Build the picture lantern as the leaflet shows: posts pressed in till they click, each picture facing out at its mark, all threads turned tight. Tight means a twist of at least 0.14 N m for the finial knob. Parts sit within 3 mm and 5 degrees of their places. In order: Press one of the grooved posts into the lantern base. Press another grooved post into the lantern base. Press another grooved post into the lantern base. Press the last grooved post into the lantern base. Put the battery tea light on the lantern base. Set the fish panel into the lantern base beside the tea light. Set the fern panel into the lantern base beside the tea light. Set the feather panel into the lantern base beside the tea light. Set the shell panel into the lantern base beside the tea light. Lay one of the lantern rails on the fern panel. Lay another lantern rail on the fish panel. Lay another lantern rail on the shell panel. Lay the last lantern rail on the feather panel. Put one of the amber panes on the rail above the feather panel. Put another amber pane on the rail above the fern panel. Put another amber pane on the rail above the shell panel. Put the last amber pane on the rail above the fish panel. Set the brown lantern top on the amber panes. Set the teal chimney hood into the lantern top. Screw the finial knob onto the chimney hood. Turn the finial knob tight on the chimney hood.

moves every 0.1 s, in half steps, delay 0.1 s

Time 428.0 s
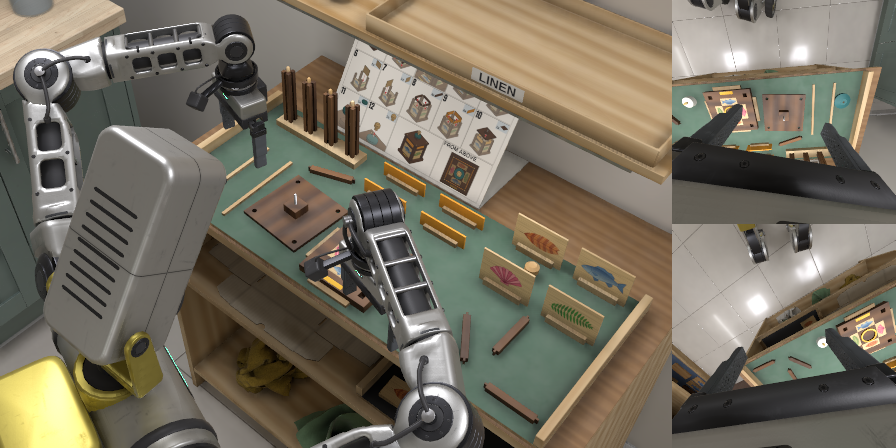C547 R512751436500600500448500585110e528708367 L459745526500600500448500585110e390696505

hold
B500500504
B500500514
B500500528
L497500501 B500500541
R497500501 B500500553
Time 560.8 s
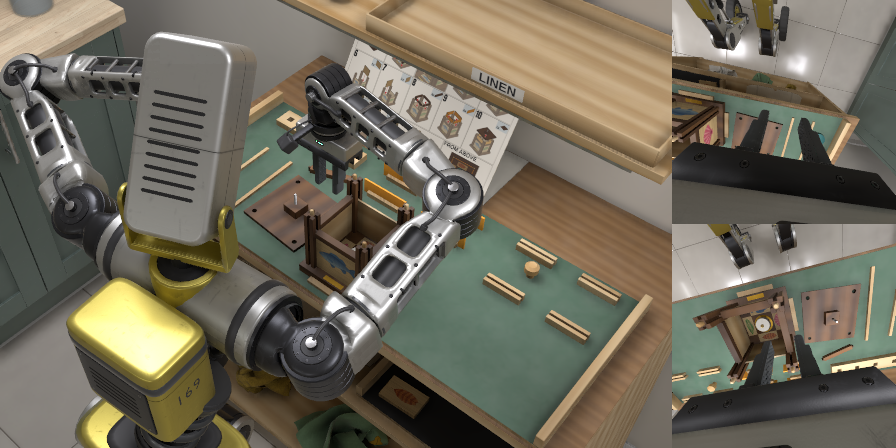C547 R496762518500600500424500565030e541718462 L437761520500600500425500566042e368721538

B500500515
B500500530
R497500501 B500500545
L498500499 B500500557
R497500501 L498500499 B500500565
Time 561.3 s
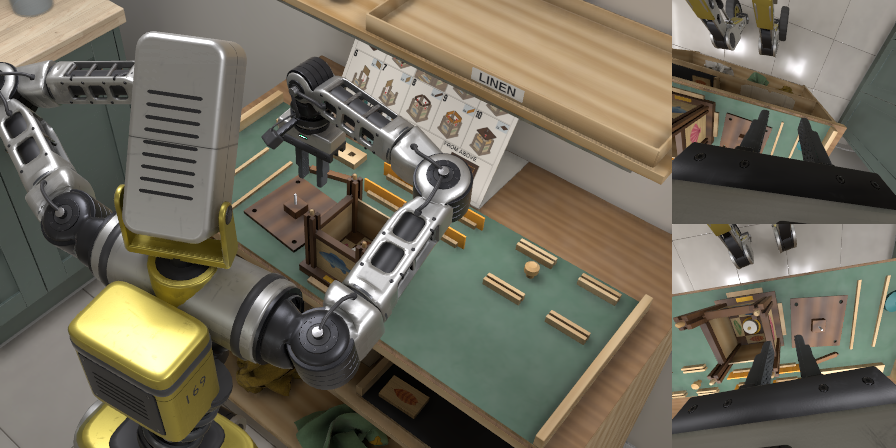C547 R486762523500600500418500557030e538718471 L427761519500600500419500558042e360721531

L498500499 B500500569
R500500500501498498500 B500500570
R500500500 B500500566
R500500500500500500500 B500500558
B500500546
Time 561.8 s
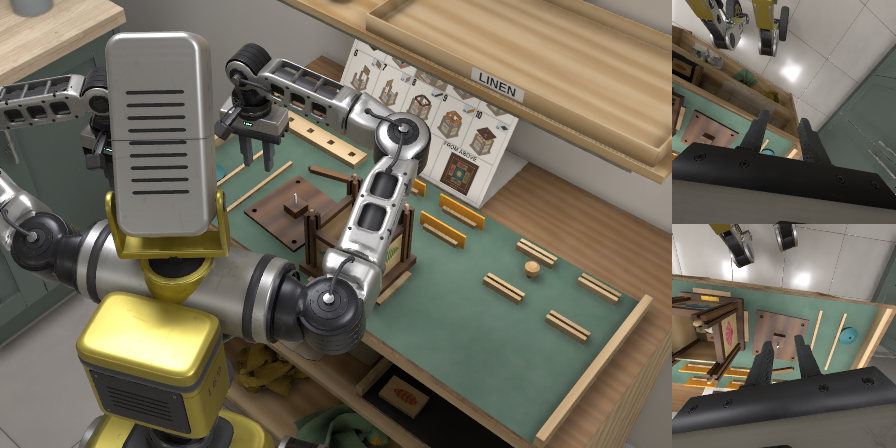C547 R461762532500600500406500533030e524718494 L405761513500600500407500536042e337721508

B500500532
B500500516
R503500499 L502500501
hold
hold
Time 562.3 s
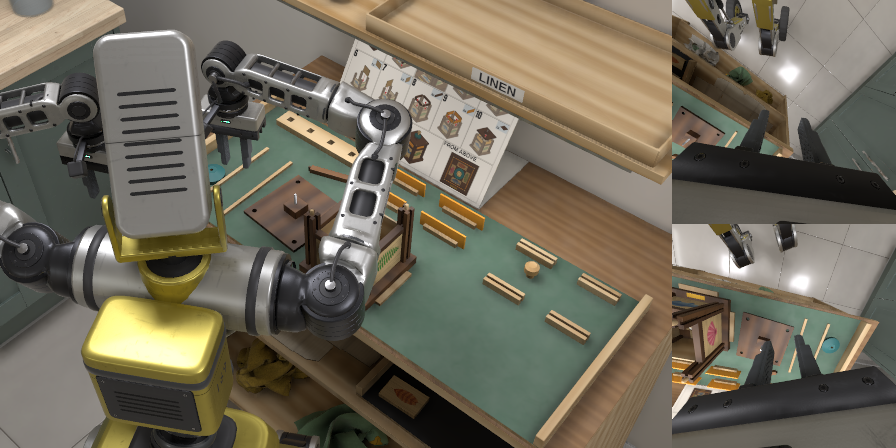C547 R453762533500600500403500526030e518718502 L399761509500600500404500528042e330721496

hold
R501502503500502500506
R514512515500516500500
R528528530500536500500
R543544548500558500500
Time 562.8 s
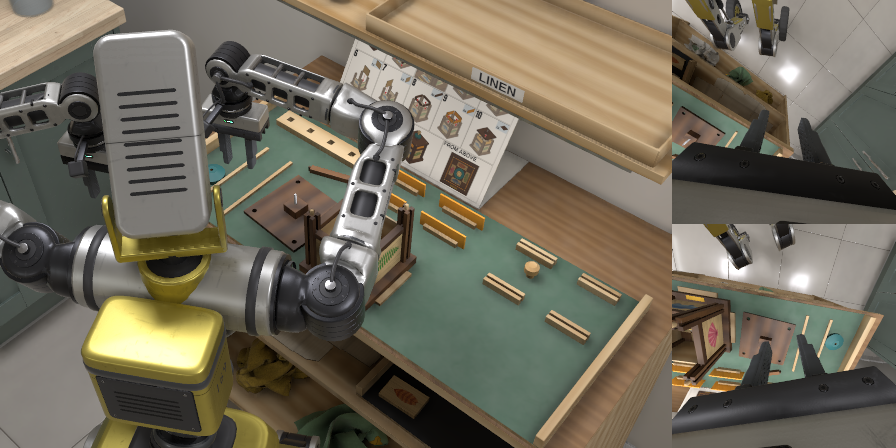C547 R455764535500600500406500534036e518718502 L399761509500600500404500528042e330721497

R555556564500574500500
R561562571500580500500
R565564572500582500500
R565564572502584501500
R562564573502584501500
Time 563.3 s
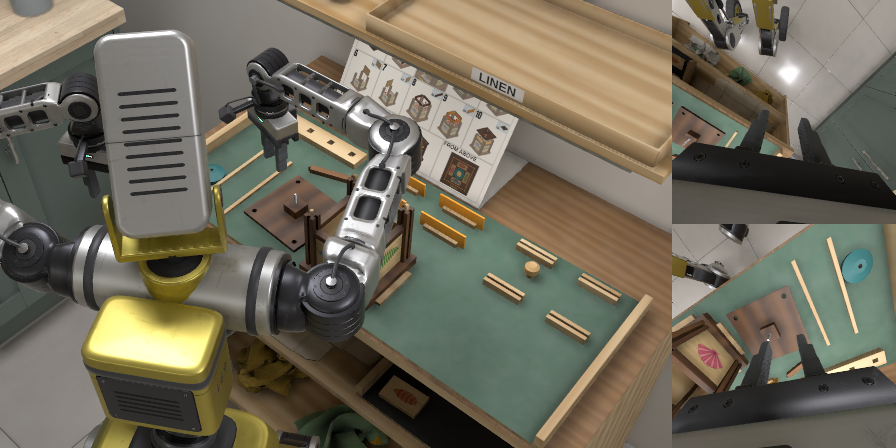C547 R471780553500600499451500587036e523726503 L399761510500600500404500528042e330721497

R562562573501584498500
R559560570501580498500
R551552561502570501500
R544544550502558501500
R530532535503542499500
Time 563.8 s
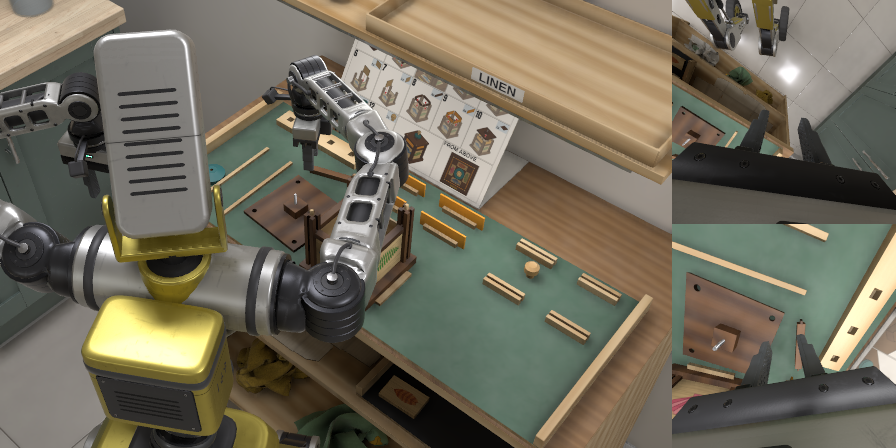C547 R487795571500600500522501598036e518735505 L399761510500600500404500528042e330721497

R518520523501526498500
R508508513500512500500
hold
hold
hold
hold
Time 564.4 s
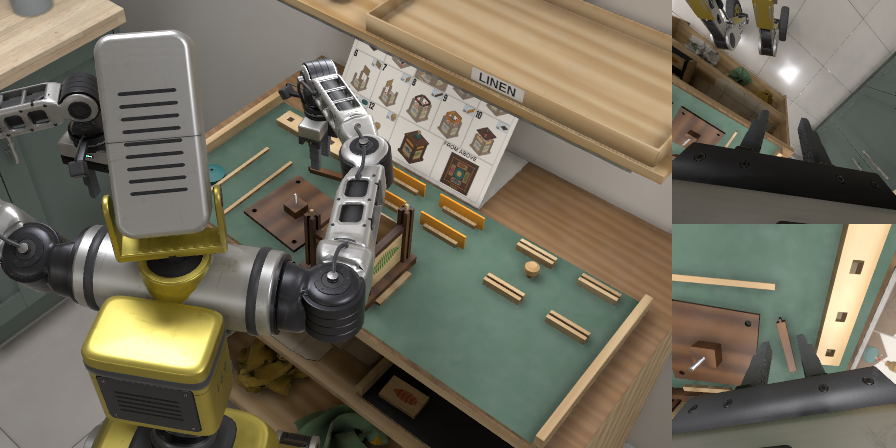C547 R490799575500600500538500592036e512739506 L399761509500600500404500528042e330721497

R509510497
R516520495502502501500
R514528496
R507532498
R503530499
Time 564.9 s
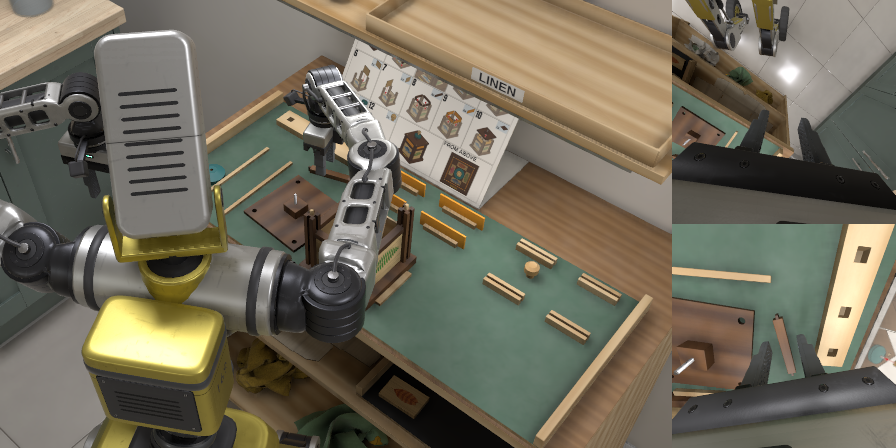C547 R493804574500600501539500592036e515740506 L399761509500600500404500528042e330721497

R500524500501500498486
R500514500
R500504500500500500500
hold
R500500500500500500478
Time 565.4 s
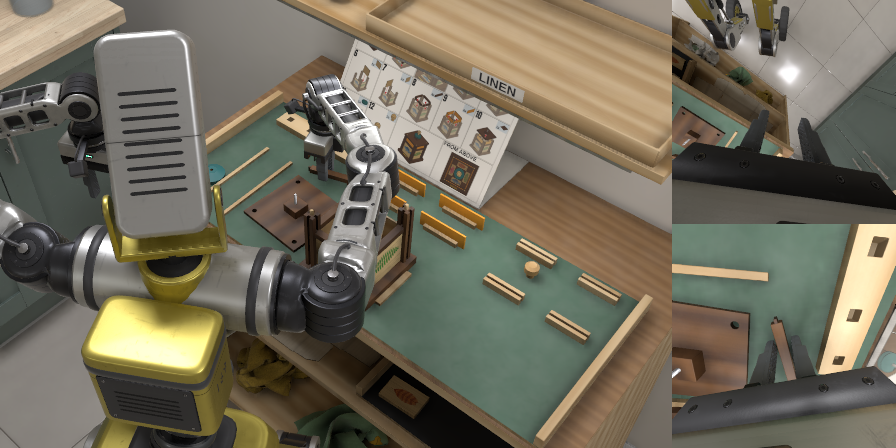C547 R493808574500600501539499592022e514743506 L399761510500600500404500528042e330721497

hold
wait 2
R498496499
R499480496
R503458491500502500500
R509438473499506502500
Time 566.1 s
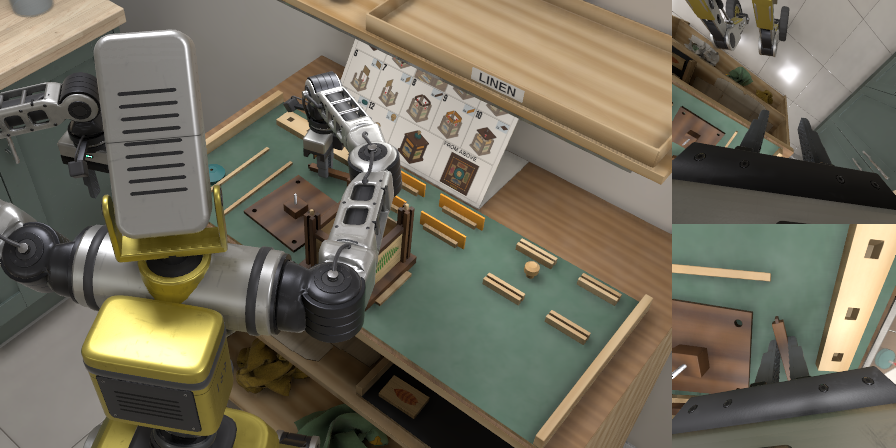C547 R493805574500600501539499592013e515742505 L399761510500600500404500528042e330721497

R517426455501510503500
R531420437503514503500
R544418424501516503500
R552416418501516503500e593448436
R555418417501516503500
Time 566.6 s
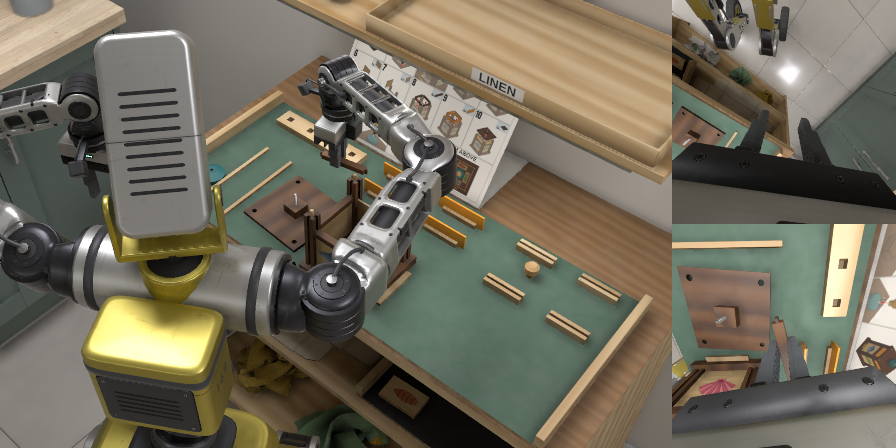C547 R501784559499600503549498587013e536731497 L399761510500600500404500528042e330721497

R557420416501516503500
R555424417499516504500
R544440418499514504500
R529458419499512504500
R519478424499510504500
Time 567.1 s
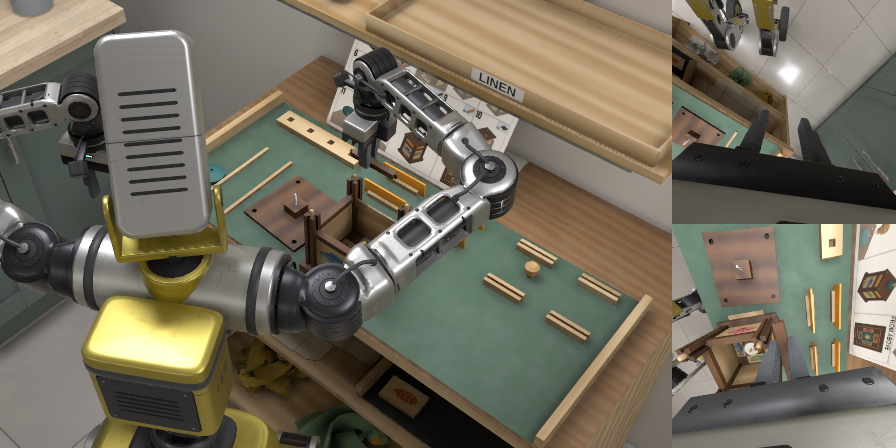C547 R514765536496600506561498579013e556721477 L399761509500600500404500528042e330721497

R509494434497506503500
R504510457497504501500
R501518479
hold
R501504498
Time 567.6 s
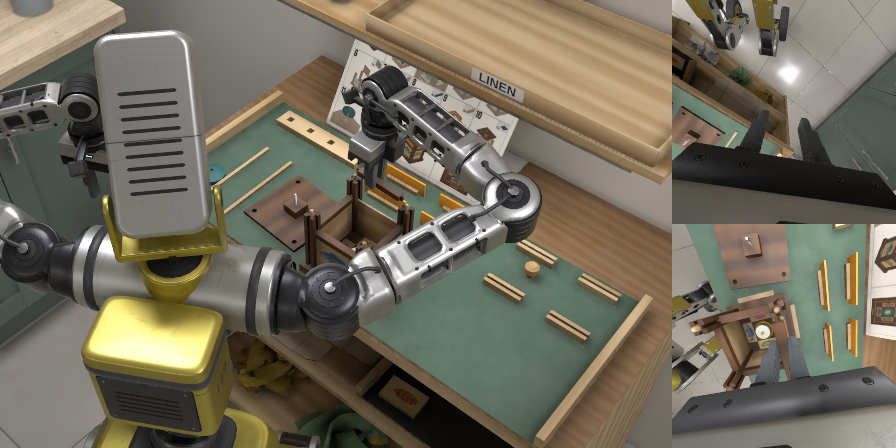C547 R516766524495600505565499576013e563723466 L399761510500600500404500528042e330721497

hold
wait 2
R499508502
R501516503
R502516501
R501512498
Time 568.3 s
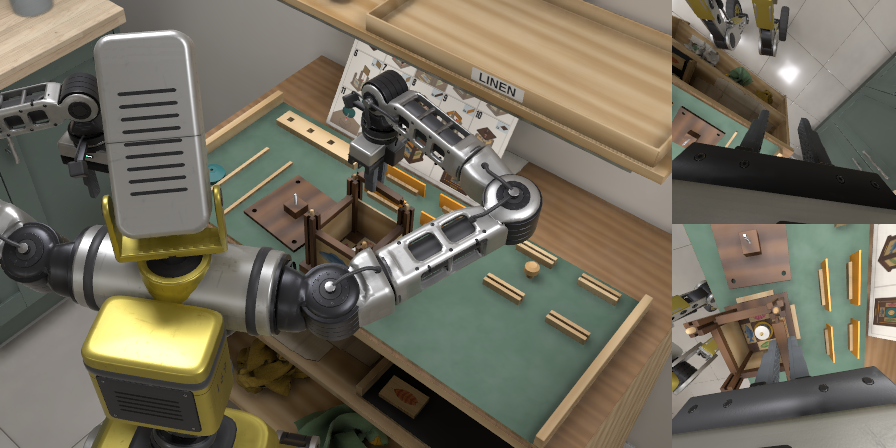C547 R516768524495600505565499576013e563724466 L399761510500600500404500528042e330721497

R501510496
R503510497
R503508499499500502500
R503510499
R503510499497500497500
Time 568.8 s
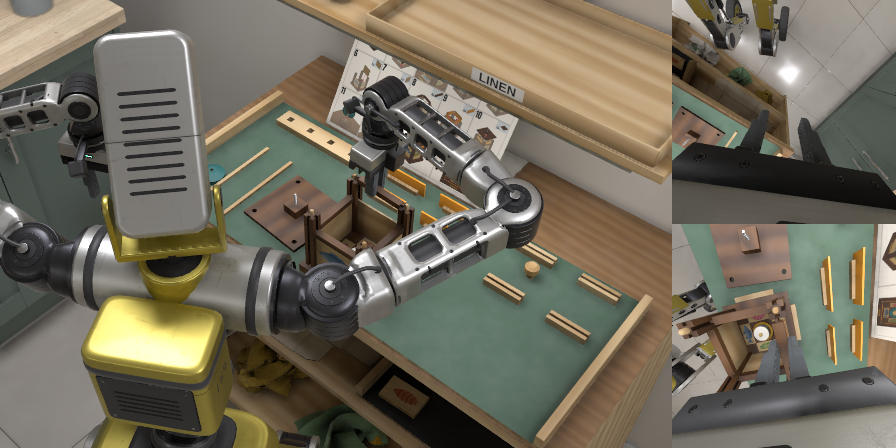C547 R516771524494600505564500577013e564725465 L399761510500600500404500528042e330721497

R502510501496500494500
hold
R500504500
hold
hold
R500506500499500497500
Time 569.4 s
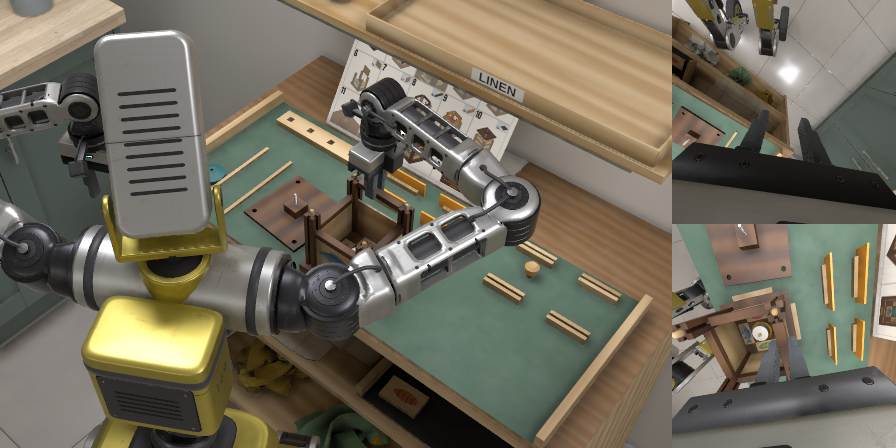C547 R516772524497600503564500577013e563725467 L399761509500600500404500528042e330721497

R500512500497500497500
R500516500497500497500
R500520500497500497500
R500528500e499504504
R499536502e499504502
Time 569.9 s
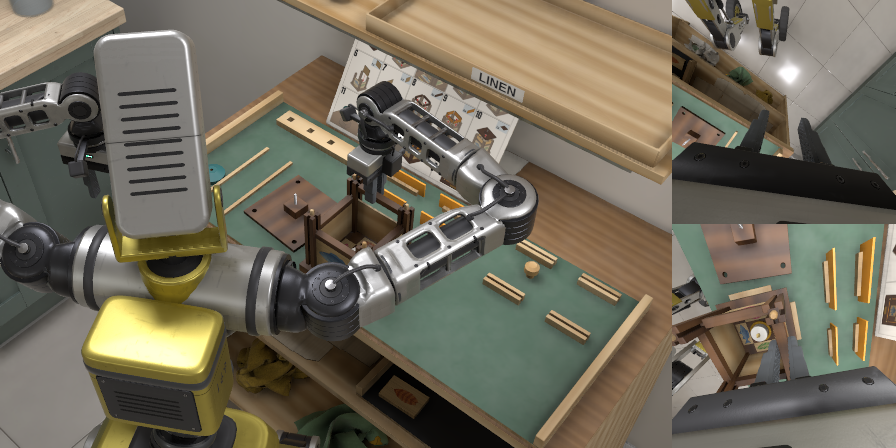C547 R516776524499600501564500577013e563726468 L399761509500600500404500528042e330721497

R500532500
R500522500
R500510500
hold
hold
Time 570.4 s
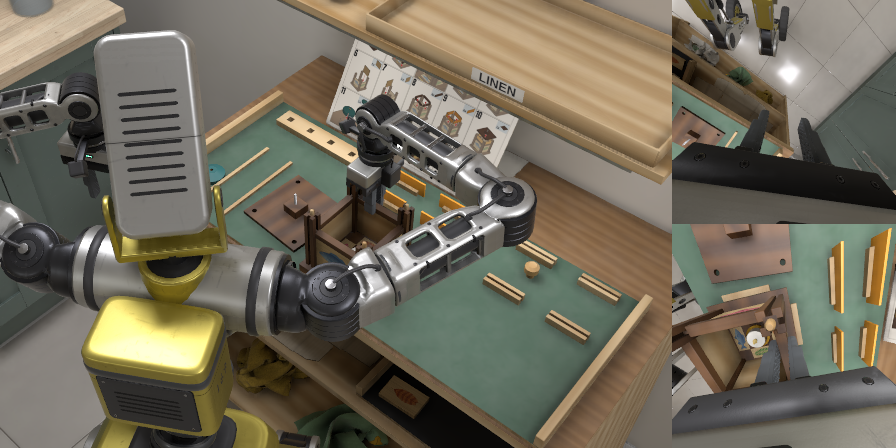C547 R516782524500600500564500577013e563727468 L399761509500600500404500528042e330721497

hold
R500502500500500500517
hold
hold
hold
R500490500
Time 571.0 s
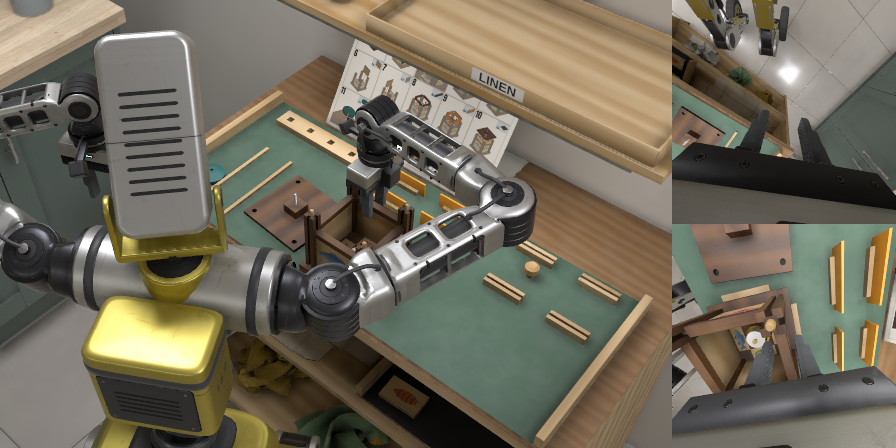C547 R516783524500600500564500577030e563727468 L399761510500600500404500528042e330721497

R500470500
R504460506500500500506
R512466514
R520480528501500498500
R530492544
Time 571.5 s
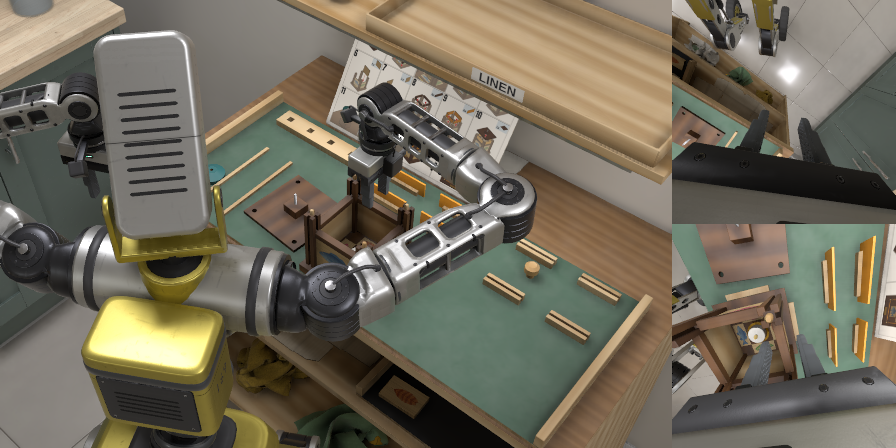C547 R517776525500600500564500577036e562725468 L399761509500600500404500528042e330721497

R529510552503498499500
R519530551503498499500
R504548558
R492564575
R483570583500502500500
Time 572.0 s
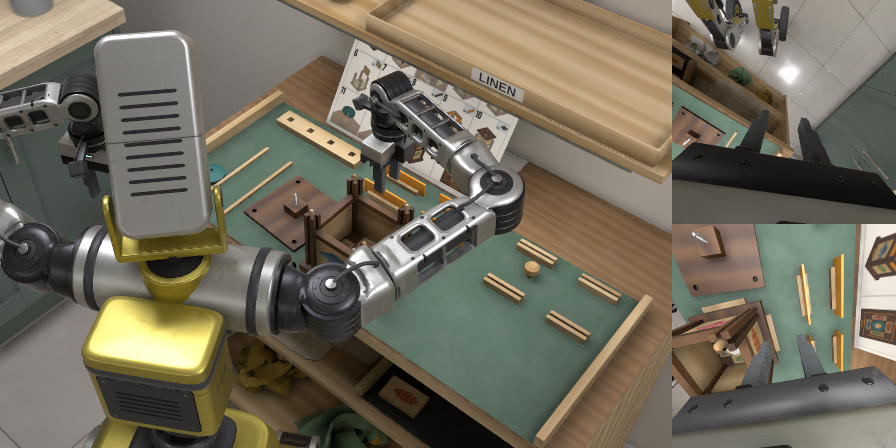C547 R523780539501600502564498577036e558727475 L399761509500600500404500528042e330721497

R483562577
R486546561499502502500
R492532544
R494518525
R497508509
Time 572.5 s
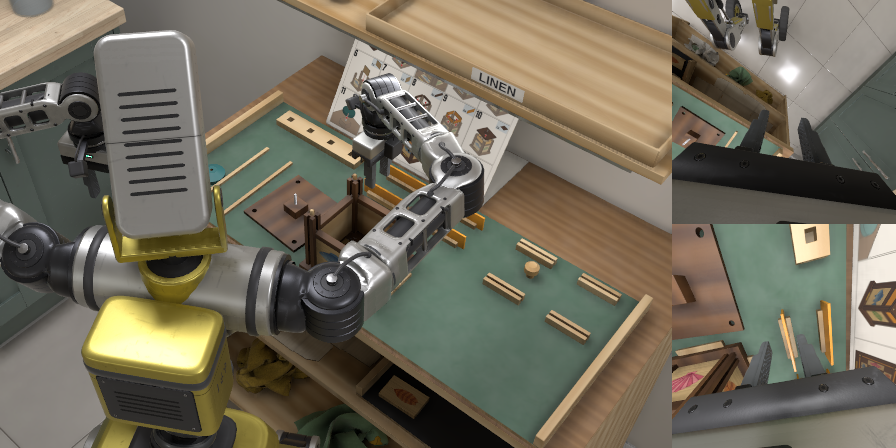C547 R519795557500600500565500576036e546734490 L399761510500600500404500528042e330721497

hold
hold
hold
hold
R508508494
R514518490498502499500
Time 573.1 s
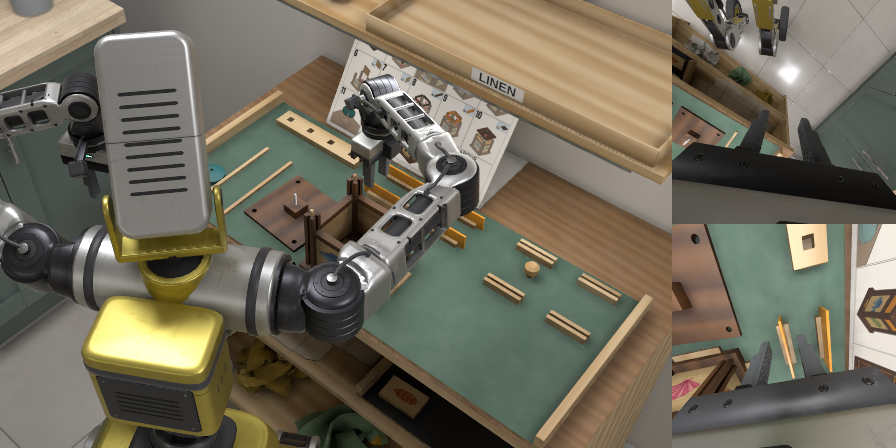C547 R519796558500600501565500576036e545735491 L399761510500600500404500528042e330721497

R511528491
R506532496
R501532498
R501524498500500500476
R500514500
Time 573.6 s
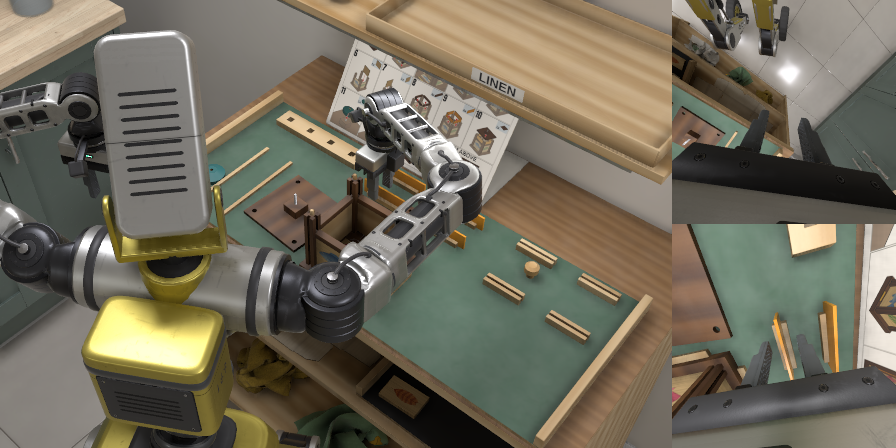C547 R521804556500600500565500576036e547738489 L399761510500600500404500528042e330721497

hold
hold
R500500500500500500488
hold
R500496500
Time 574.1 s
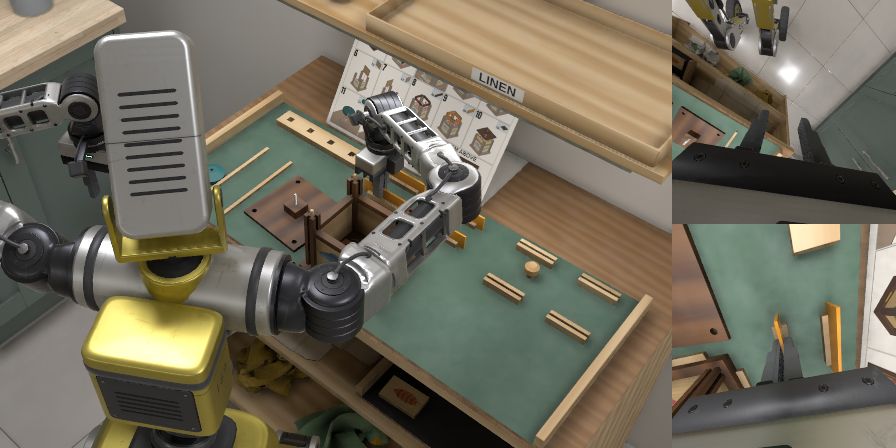C547 R521805556500600500565500576003e546739490 L399761509500600500404500528042e330721497

R500480500e503484499
R499460496
R496444482502500501500
R493432464504500501500
R492418442504500501500
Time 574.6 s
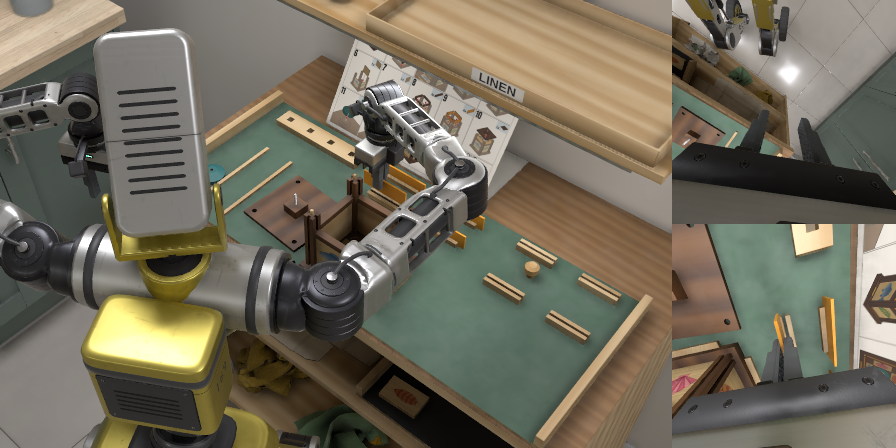C547 R520795553500600501565499576003e548734488 L399761510500600500404500528042e330721497

R490406429504500501500
R490400427503500503500
R495400433503500505500
R495410439501500504500
R493426443499500504500e517472461
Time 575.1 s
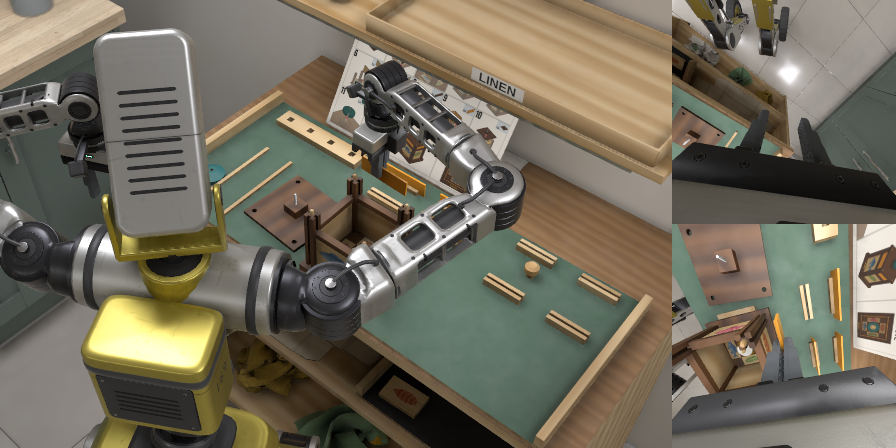C547 R519770536497600506566497575003e559725474 L399761509500600500404500528042e330721497

R492450449499498504500e513478468
R489476456
R490498472
R497512484497500501500
R500512494
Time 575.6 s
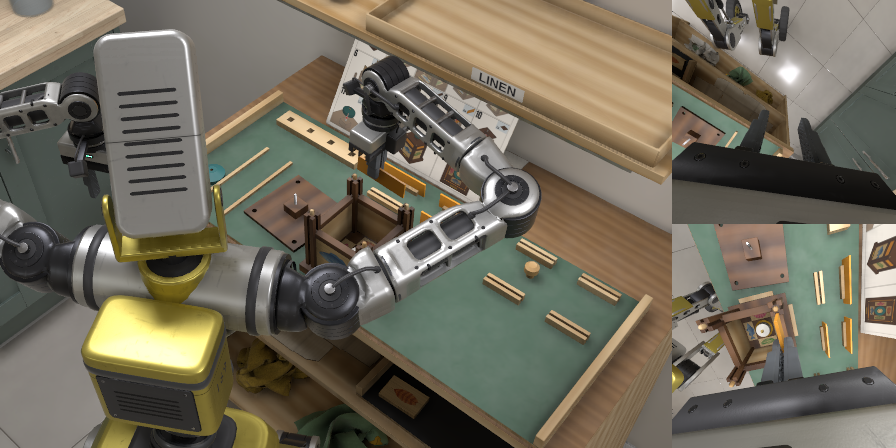C547 R516761524495600505565499576003e563721466 L399761509500600500404500528042e330721497

hold
hold
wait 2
R500508500
R500516500
R500516500
